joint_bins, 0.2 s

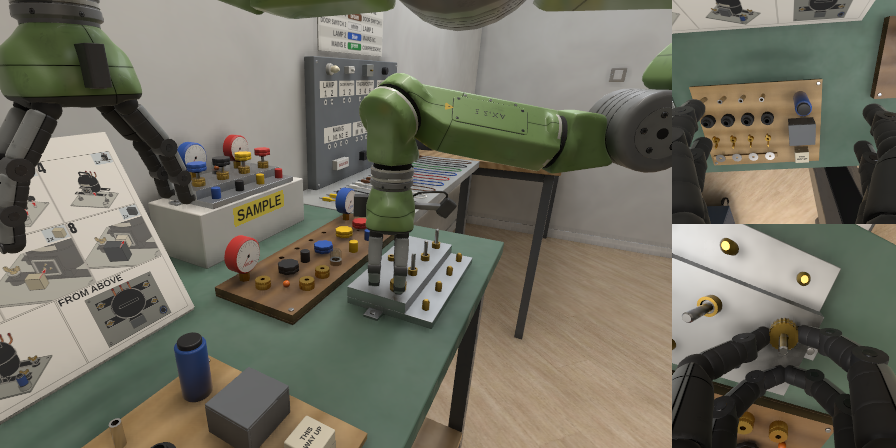R joints -31 -12 38 75 136 125 49, 406 -5 30, 0 0 -100, -47 89 0, 18, tips 18 -17 146, 18 17 146, -18 5 141, -18 -5 142. L joints 16 -3 82 30 126 141 -160, 529 324 213, 0 0 -100, 0 -100 0, 126, tips 18 74 147, 18 -74 147, -18 -74 147, -18 74 147. Torso joints 834. Base. Camera 156 473 323, 55 -76 -35, -81 -59 0

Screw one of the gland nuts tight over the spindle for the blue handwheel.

131 131 119 136 124 132 208 6 128 128 128 128 128 128 128 128 128 128 128 128 128 128 128 128 128 128 128 255 128 128 128 128 128 128 128 128 128 128 128 128 128 128 128 128
